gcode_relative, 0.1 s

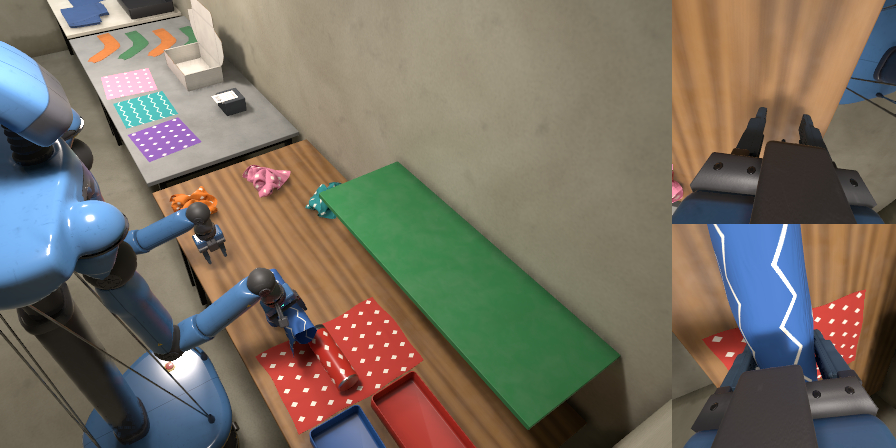R 469 -291 132, 34 -1 -94, 94 -1 34, 76. L 377 109 56, 10 0 -99, -99 1 -10, 48. Base. Camera 139 -1030 1348, 38 58 -72, 85 -53 2

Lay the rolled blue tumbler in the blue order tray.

T1 G91 G1 X0.0 Y0.0 Z0.0 A0.0 B0.0 C0.0 S67.8
M100 (base) 0.1 -10.1 0.0
